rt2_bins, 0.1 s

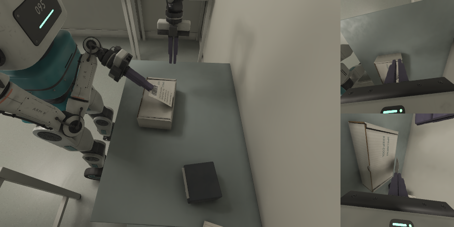R 441 -43 158, 81 -33 -48, 50 -4 87, 0. L 533 123 161, -1 -24 -97, 100 -7 1, 7. Base. Camera 537 -519 703, -1 54 -84, 100 3 0

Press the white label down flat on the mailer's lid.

0 125 128 123 128 128 128 255 126 109 126 130 128 128 238 128 128 128
